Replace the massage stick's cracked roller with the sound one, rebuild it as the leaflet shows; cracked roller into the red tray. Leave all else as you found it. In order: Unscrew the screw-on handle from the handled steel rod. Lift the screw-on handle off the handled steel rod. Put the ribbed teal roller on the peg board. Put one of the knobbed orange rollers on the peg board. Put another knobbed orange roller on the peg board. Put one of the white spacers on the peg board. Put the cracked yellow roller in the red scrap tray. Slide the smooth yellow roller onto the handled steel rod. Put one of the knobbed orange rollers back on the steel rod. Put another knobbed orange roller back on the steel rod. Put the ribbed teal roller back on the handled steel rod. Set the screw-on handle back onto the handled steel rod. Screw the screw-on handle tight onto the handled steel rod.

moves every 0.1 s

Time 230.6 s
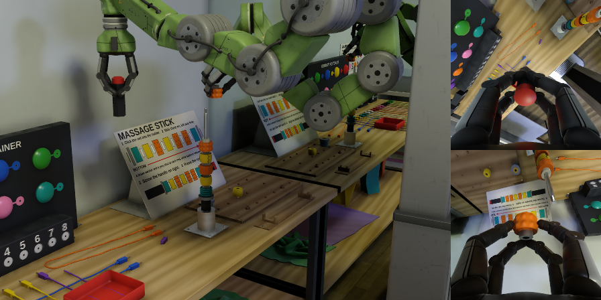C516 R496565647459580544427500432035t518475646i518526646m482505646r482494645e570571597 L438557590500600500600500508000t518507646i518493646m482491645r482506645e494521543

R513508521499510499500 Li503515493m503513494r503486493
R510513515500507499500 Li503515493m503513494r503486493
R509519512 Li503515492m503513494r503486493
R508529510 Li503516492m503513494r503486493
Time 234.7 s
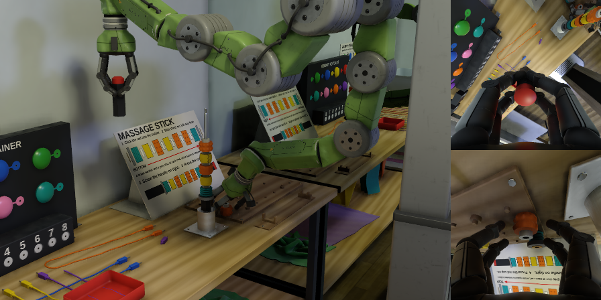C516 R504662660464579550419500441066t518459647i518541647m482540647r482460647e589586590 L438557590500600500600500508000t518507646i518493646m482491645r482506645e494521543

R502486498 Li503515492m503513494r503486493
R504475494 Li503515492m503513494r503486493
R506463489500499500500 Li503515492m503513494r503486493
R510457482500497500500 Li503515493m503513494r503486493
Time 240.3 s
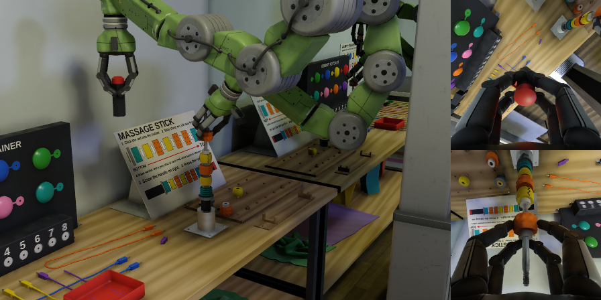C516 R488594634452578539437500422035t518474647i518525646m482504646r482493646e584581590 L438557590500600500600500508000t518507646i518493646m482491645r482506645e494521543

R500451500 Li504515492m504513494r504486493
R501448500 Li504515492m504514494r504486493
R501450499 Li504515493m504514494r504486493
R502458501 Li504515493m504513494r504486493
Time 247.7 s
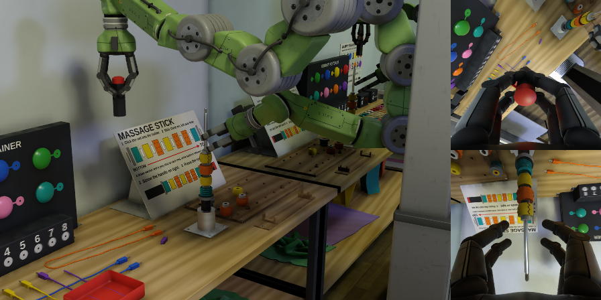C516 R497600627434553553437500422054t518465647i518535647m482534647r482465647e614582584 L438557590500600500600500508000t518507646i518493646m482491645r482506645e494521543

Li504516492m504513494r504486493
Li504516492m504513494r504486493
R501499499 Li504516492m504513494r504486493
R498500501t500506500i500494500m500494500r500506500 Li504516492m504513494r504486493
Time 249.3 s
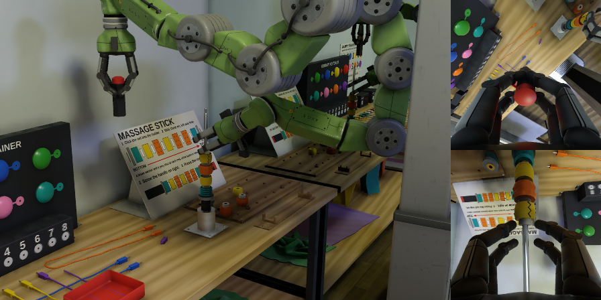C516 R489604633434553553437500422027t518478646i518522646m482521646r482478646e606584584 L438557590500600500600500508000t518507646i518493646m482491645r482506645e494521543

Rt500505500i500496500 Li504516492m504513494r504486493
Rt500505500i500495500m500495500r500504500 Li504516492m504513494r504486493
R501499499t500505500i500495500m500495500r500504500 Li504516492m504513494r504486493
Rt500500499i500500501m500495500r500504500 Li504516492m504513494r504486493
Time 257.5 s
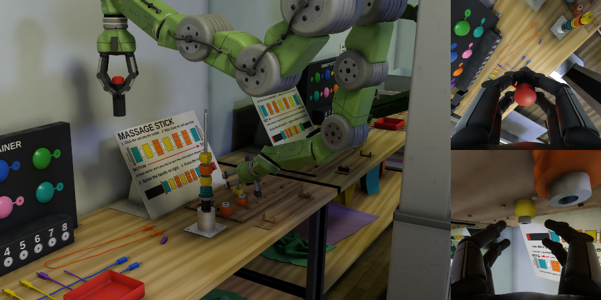C516 R515655700462553576411500455062t518461646i518539646m482537647r482463647e583585600 L438557590500600500600500508000t518507646i518493646m482491645r482506645e494521543

R501494497t500501500r500499500 L500499494500499500500i505516492m505513494r505486494
R503486494 L497499487500498500500i505516492m505513494r505486493
R505476486 L493498476500495500500i505516492m505513494r505486493
R506467477499499499500 L489498465500493500500i505516492m505513494r505486493
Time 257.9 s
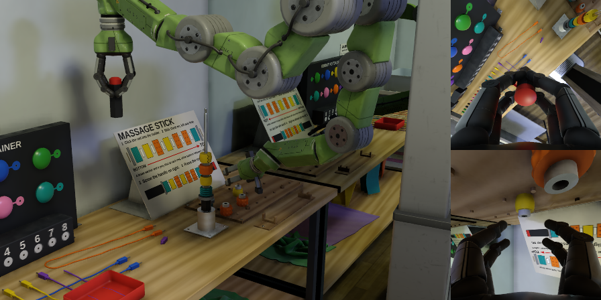C516 R516650697462553576411500455061t518462646i518539646m482538647r482462646e587586595 L436557585500600500599500512000t518507646i518493646m482491645r482506646e494521540

R503465467498497498500 L485498456500491500500i505516492m505513494r505486493
R498469458497494497500 L484497453500490500500i505516492m505513494r505486493
R495474454496492497500 L483497452500490500500i505516492m505513494r505486493
R494476453495492496500 L483498452500490500500i505516492m505513494r505486493
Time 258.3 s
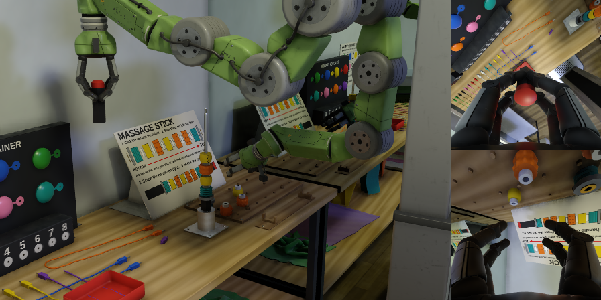C516 R516638683459557571414501450061t518462646i518539646m482538647r482462646e597586584 L430556568500600501597500524000t518507646i518493646m482491645r482506646e492521530

R494476453495492496500 L483498453499489500500i505516492m505513494r505486493
R495476452495492496500 L484498453499489500500i505516492m505513494r505486493
R495476452495492496500 L484497453500490500500i505516492m505513494r505486493
R494476452495492496500 L484498452500490500500i505516492m505513494r505486493
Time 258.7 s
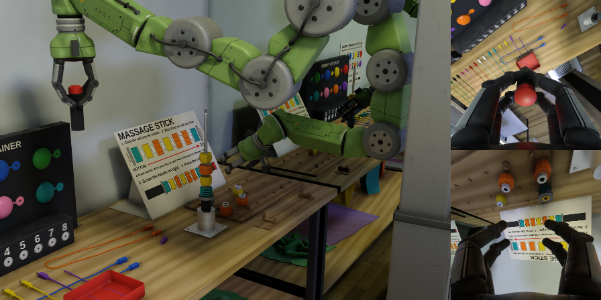C516 R513627659455566560421502439061t518462646i518539646m482538647r482462646e606584579 L421556546500600501591500541000t518507646i518493646m482491645r482506646e489521521

R494476452495492496500 L484497452499490500500i505516492m505513494r505486493
R494476452495492496500 L484498453499489500500i505516492m505513494r505486493
R494476453494492496500 L483498453500489501500i505516492m505513494r505485493
R494476453494492496500e501498505 L483497453500490501500i505516492m505513494r505485493e488496479
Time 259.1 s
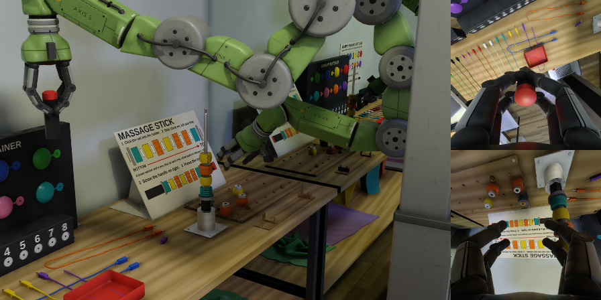C516 R510616638453572550429502430061t518462646i518539646m482538647r482462646e612583580 L413555525500600501584499555000t518507646i518493646m482491645r482506646e484520512

R492478458494492496500e496500510 L485497455499490500500i505516492m505513494r505485493
R489480466495492496500e487502510 L486497458499491500500i505516492m505513494r505486493
R483483481496494497500e477504508 L489498466500492501500i505516492m505513494r505486493
R476487498 L492498476500494501500i505516492m505513494r505485493
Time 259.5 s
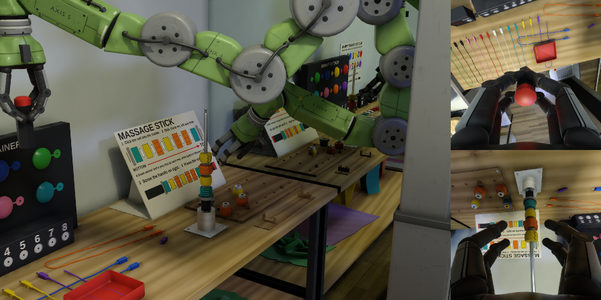C516 R505608623452578540437501422061t518462646i518539646m482538647r482462646e608583584 L407554507500600501576499565000t518507646i518493646m482491645r482506646e479518503

R475492509 L496498487i505516492m505513494r505485493
R481495513 L499497495i505516492m505513494r505485493
R489498511 Li505516492m505513494r505485493
R496499505 Li505516492m505513494r505485493
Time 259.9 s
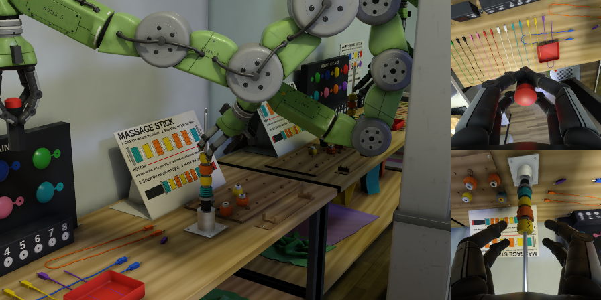C516 R496606627452579539437500422061t518462646i518539646m482538647r482462646e597584586 L405554503500600501574499567000t518507646i518493646m482491645r482506646e478518501

Li505516492m505513494r505485492
R501498500 Li505516492m505513494r505485492
R501499501 L502499500i505516492m505513494r505485492
Li505516492m505513494r505486493
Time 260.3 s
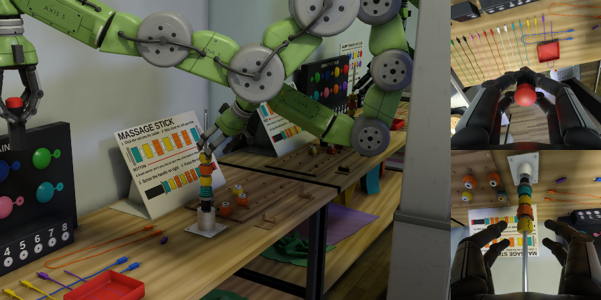C516 R496606628452579539437500422061t518462646i518539646m482538647r482462646e596584586 L405554503500600501574500567000t518507646i518493646m482491645r482506645e478518501

Li505516492m505513494r505486493
Li505516492m505513494r505486493
Li505516492m505513494r505485493
Li505516492m505513494r505485493
Li505516492m505513494r505485492
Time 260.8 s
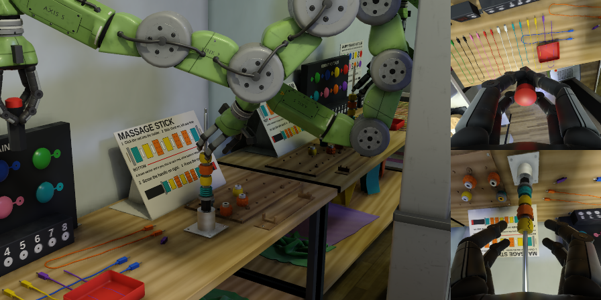C516 R496606628452579539437500422061t518462646i518539646m482538647r482462646e596584586 L405554503500600500574500567000t518507646i518493646m482491645r482506646e478518501

L504498501i505516492m505513494r505485492
R502499501 L504498502i505516492m505513494r505485492
Li505516492m505513494r505485492
Li505516492m505513494r505485492
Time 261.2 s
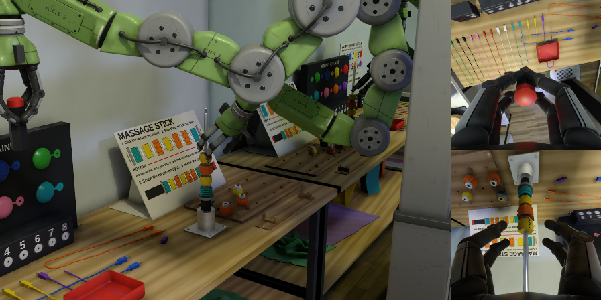C516 R496606628452579539437500422061t518462646i518539646m482538647r482462646e596584586 L406554504500600501574500567000t518507646i518493646m482491645r482506645e478518502

Li505516492m505513494r505485492
Li505516492m505513494r505485492
R498501503t500505500i500495500m500495500r500505500 Li505516492m505513494r505485492
R494504507 Li505516492m505513494r505485492
R489507511t500505500i500495500m500495500r500505500 Li505516492m505513494r505485492
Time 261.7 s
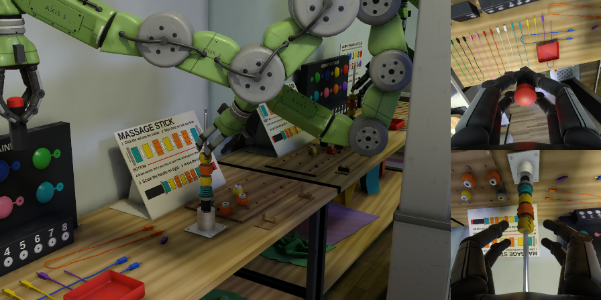C516 R495606629452578539437500422054t518466647i518536646m482535647r482465647e595584587 L406554504500600501574500567000t518507646i518493646m482491645r482506645e478518502

R486508513t500505500i500495500m500495500r500505500 L502499501i505516492m505513494r505485492
R487507513t500505500i500495500m500495500r500505500 Li505516492m505513494r505485492
R491504509t500505500i500496500m500495500r500505500 Li505516492m505513494r505485492
R496502504t500505500i500495500m500495500r500505500 Li505516492m505513494r505485492
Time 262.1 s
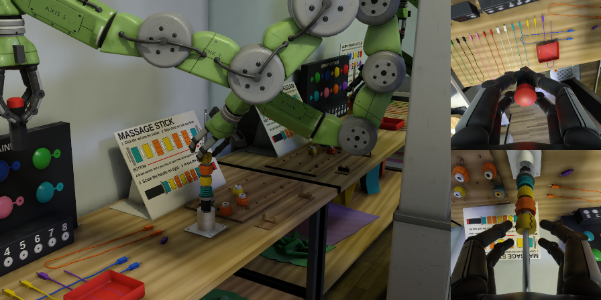C516 R489609634452579539437501422044t518471647i518531646m482530647r482470647e589584588 L406554504500600500574500567000t518507646i518493646m482491645r482506645e478518502

Rt500505500i500496500m500495500r500505500 Li505516492m505513494r505485492
Rt500505500i500496500m500495500r500505500 Li505516492m505513494r505485492
Rt500505500i500496500m500495500r500505500 Li505516492m505513494r505485492
Rt500499500i500496500m500495500r500505500 Li505516492m505513494r505485492
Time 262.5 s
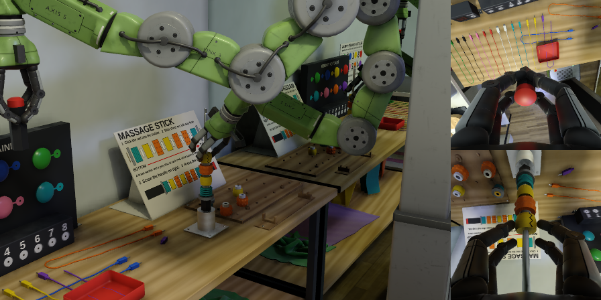C516 R488610634452578539437500422034t518476647i518526646m482523647r482477647e589584588 L406554504500600501574500567000t518507646i518493646m482491645r482506645e479518502

Rt500499500i500501500m500495500r500505500 Li505516492m505513494r505485492
Ri500501500m500495500r500505500 Li505516492m505513494r505485492
Rm500495500r500505500 Li505516492m505513494r505485492
Rm500495500r500505500 Li505516492m505513494r505485492
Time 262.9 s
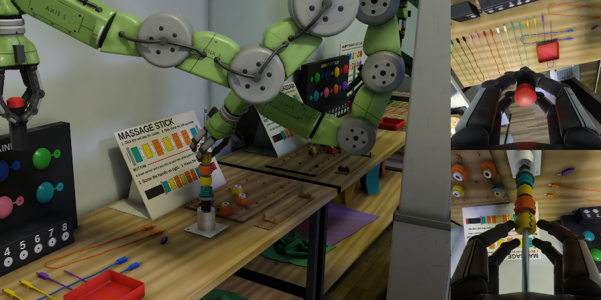C516 R488610634452579539437500422035t518475647i518526647m482517647r482482647e589584588 L406554504500600500574500567000t518507646i518493646m482491645r482506645e478518502

Rm500495500r500505500 Li505516492m505513494r505485492
Rm500495500r500505500 Li505516492m505513494r505485492
Rm500495500r500505500 Li505516492m505513494r505485492
Rm500494500r500505500 Li505516492m505513494r505485492
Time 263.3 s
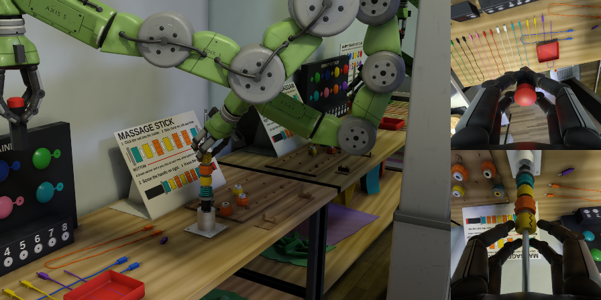C516 R488610634452579539437500422035t518475647i518526647m482512647r482488647e589584588 L406554504500600501574500567000t518507646i518493646m482491645r482506645e478518502

Rm500494500r500505500 Li505516492m505513494r505485492
Rm500494500r500505500 Li505516492m505513494r505485492
Rt500502499i500498500m500498499r500502499 Li505516492m505513494r505485492
Rt500506499i500493499m500494497r500506497 Li505516492m505513494r505485492
Rt500510497i500487497m500489494r500511494 Li505516492m505513494r505485492
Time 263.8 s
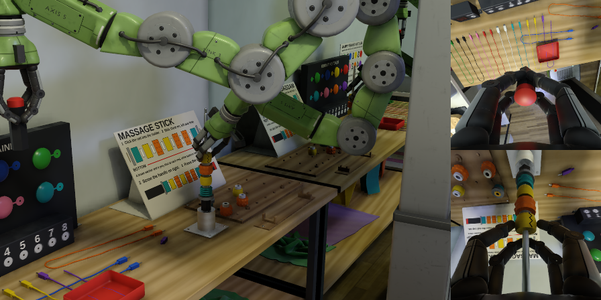C516 R488610634452579539437500422034t518476647i518526647m482506647r482492647e589584588 L406554504500600501574500567000t518507646i518493646m482491645r482506645e478518502

Rt500511497i500486496m500487494r500513494 Li505516492m505513494r505485492
Li505516492m505513494r505485492
R502496501 Li505516492m505513494r505485492
R502491501m500488494 Li505516492m505513494r505485492
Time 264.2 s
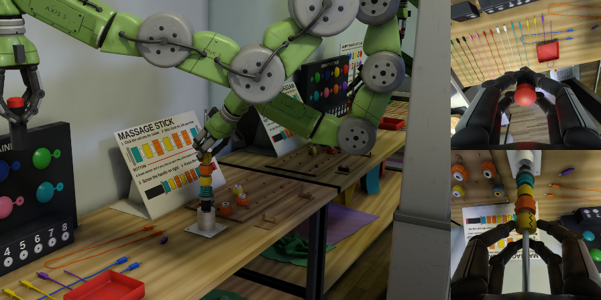C516 R488609634452578539437500422031t518478646i518524646m482505646r482494646e589584588 L406554504500600500574500567000t518507646i518493646m482491645r482506645e478518502

R501482500 Li505516492m505513494r505485492
R501471500 Li505516492m505513494r505485492
R501461500 Li505516492m505513494r505485492
R501452500 Li505516492m505513494r505485492
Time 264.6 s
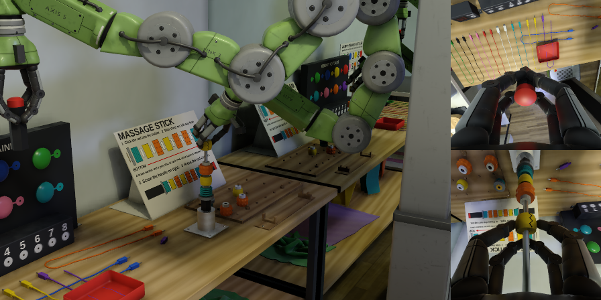C516 R488598634452578539437500422031t518478646i518524646m482505646r482494646e585583589 L406554504500600501574500567000t518507646i518493646m482491645r482506645e478518502

R501447500 Li505516492m505513494r505485492
R501446501 Li505516492m505513494r505485492
R501449501 Li505516492m505513494r505485492
R501452501 Li505516492m505513494r505485492
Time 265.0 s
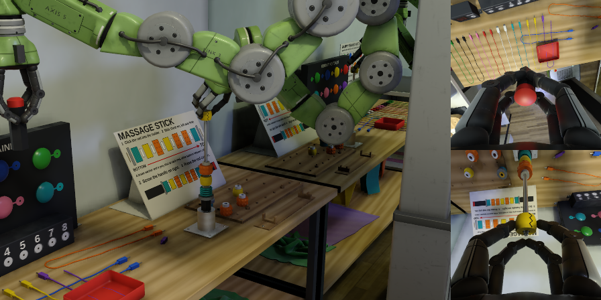C516 R488578634452578539437500422030t518478646i518524646m482505646r482494646e575578593 L406554504500600500574500567000t518507646i518493646m482491645r482506645e478518502

R500462497 Li505516492m505513494r505485492
R497475491500498500500 Li505516492m505513494r505485492
R492487482500494500500 Li505516492m505513494r505485492
R486495470500491500500 Li505516492m505513494r505485492
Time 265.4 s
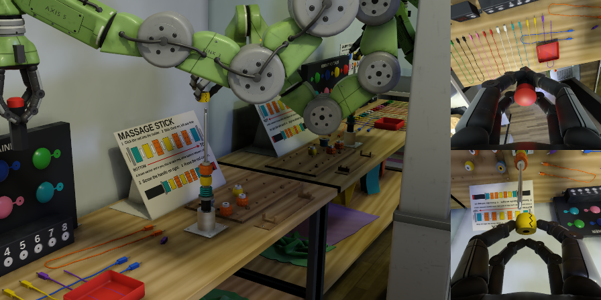C516 R487564632451578538439500421030t518478646i518524646m482505646r482494646e568572594 L406554504500600500574500567000t518507646i518493646m482491645r482506645e479518502

R482500461499489500500 Li505516492m505513494r505485492
R480502456499486500500 Li505516492m505513494r505485492
R479504454500487500500 Li505516492m505513494r505485492
R478507454500491500500 Li505516492m505513494r505485492
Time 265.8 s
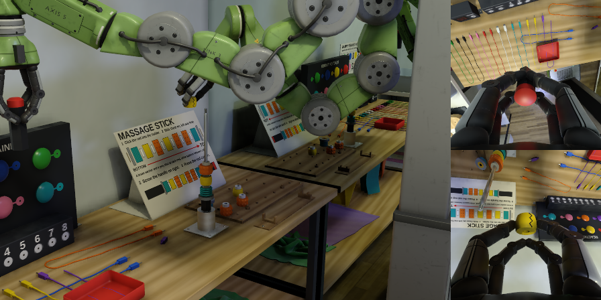C516 R477565612445579528455501410030t518478646i518524646m482505646r482494646e564572589 L406554504500600500574500567000t518507646i518493646m482491645r482506645e479518502

R478509455500494501500 Li505516492m505513494r505485492
R479511455499495501500 Li505516492m505513494r505485492
R480512454499496500500 Li505516492m505513494r505485492
R480513454499496500500 Li505516492m505513494r505485492
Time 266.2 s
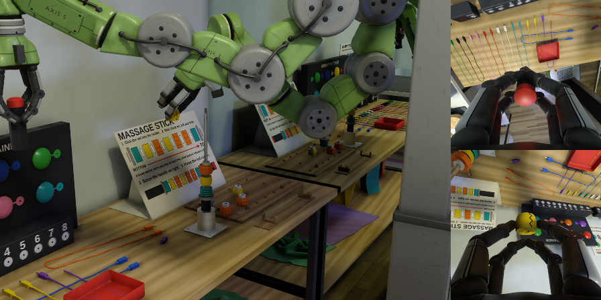C516 R467570592443579524462501407030t518478646i518524646m482505646r482494646e560572583 L406554504500600500574500567000t518507646i518493646m482491645r482506645e479518502

R479514455500495501500 Li505516492m505513494r505485492
R479514456500495501500 Li505516492m505513494r505485492
R480514455499495501500 Li505516492m505513494r505485492
R480514455499495501500 Li505516492m505513494r505485492
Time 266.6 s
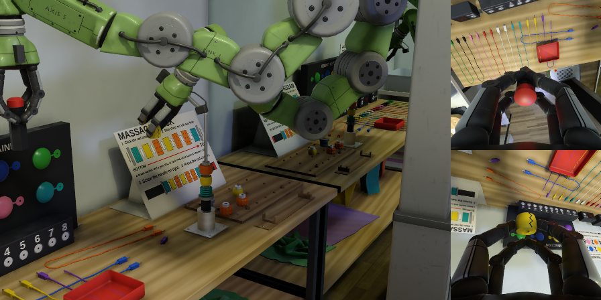C516 R457576572442579520468501405030t518478646i518524646m482505646r482494646e555571576 L406554504500600500574500567000t518507646i518493646m482491645r482506645e479518502

R479514455499495501500 Li505516492m505513494r505485492
R479514456499495501500 Li505515492m505513494r505485492
R479514455499495501500 Li505515492m505513494r505485492
R479514455499495501500 Li505516492m505513494r505485492
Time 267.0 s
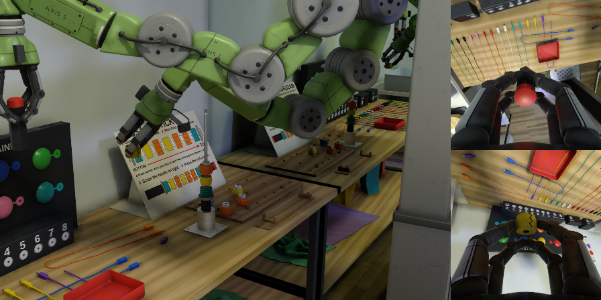C516 R447583552441579516474501403030t518478646i518524646m482505646r482494646e549568568 L406554504500600500574500567000t518507646i518493646m482491645r482506645e479518502

R481517458499495501500 Li505515492m505513494r505485492
R482525461499495500500 Li505515492m505513494r505485492
R486532468499496500500 Li505515492m505513494r505485492
R490538478 Li505515493m505513494r505485492
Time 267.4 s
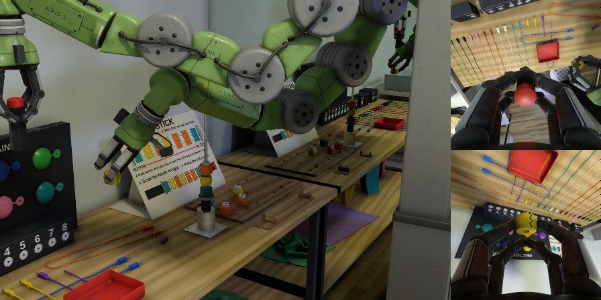C516 R439593535440579513480501402030t518478646i518524646m482505646r482494646e544563561 L406554504500600501574500567000t518507646i518493646m482491645r482506645e479518502

R495537488 Li505515493m505513494r505485492
R499528495 Li505515493m505513494r505485492
R501516499 Li505515492m505513494r505485492
R501506501 Li505516492m505513494r505485492
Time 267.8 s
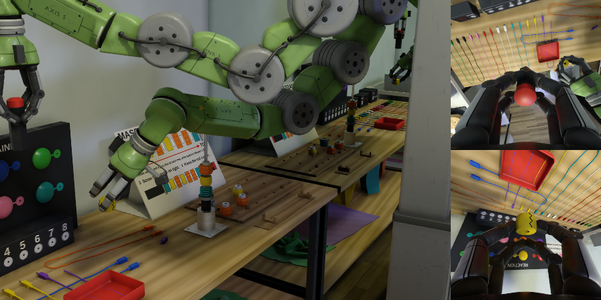C516 R437606531440579512481500402030t518478646i518524646m482505646r482494646e544564560 L406554504500600500574500567000t518507646i518493646m482491645r482506645e479518502

Li505516492m505513494r505485492
Li505515492m505513494r505485492
Li505515492m505513494r505485492
Li505515492m505513494r505485492
Li505515493m505513494r505485492
Li505515493m505513494r505485492
Li505515493m505513494r505485492
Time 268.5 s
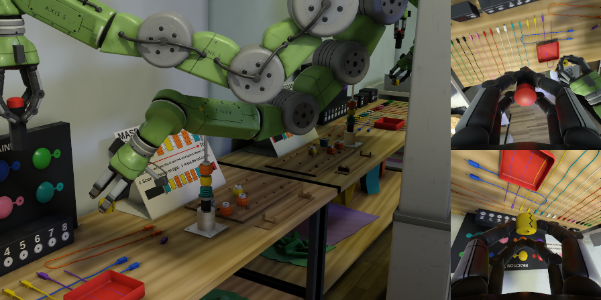C516 R437606531440579511481500402030t518478646i518524646m482505646r482494646e544564560 L406554504500600501574500567000t518507646i518493646m482491645r482506645e479518502

Li505515492m505513494r505485492
Li505515492m505513494r505485492
Li505515492m505513494r505485492
R501499501 Li505515492m505513494r505485491
R501502501 L502502500i505515493m505513494r505485492
R502507501e499508500 L502507500i505515493m505513494r505485492e498509500
